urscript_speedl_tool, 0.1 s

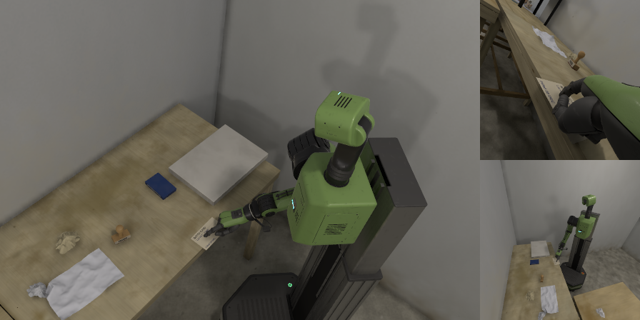R 105 1511 925, -31 95 -3, -93 -31 -18, 0, tips 33 78 94, 29 113 121, 6 40 64, -10 38 59. Camera 1498, 9 75 65, 99 -12 0

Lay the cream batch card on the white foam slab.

speedl(in_tool([0.031, 0.000, -0.093, -0.27, 0.10, -0.05]), a=5)
rq_move(255)
set_thumb([0.000, 0.000, 0.000])
set_index([0.003, -0.012, 0.004])
set_middle([0.000, 0.000, 0.000])
set_ring([0.000, 0.000, 0.000])
